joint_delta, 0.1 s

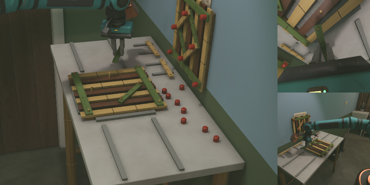R joints -2 25 76 2 72 -43, 931 42 82, 11 4 -99, -70 71 -4, 17. Camera 56 -1249 853, 52 68 -52, 81 -58 4

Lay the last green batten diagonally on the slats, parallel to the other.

R525442587499474564483
